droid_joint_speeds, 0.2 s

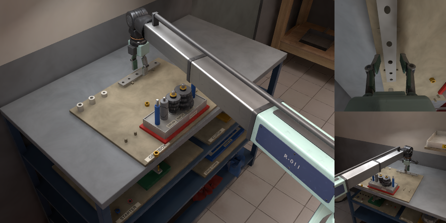R joints 14 90 254 254 0 -90 -105, 990 -236 44, 0 1 -100, -100 -2 0, 50. Torso joints 614. Base. Camera 125 540 826, 50 -55 -66, -73 -68 1

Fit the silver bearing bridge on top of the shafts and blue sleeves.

[0.00, -0.01, -0.002, -0.002, 0.00, 0.01, 0.00, 0.48, 0.000, 0.000, 0.000, 0.00]
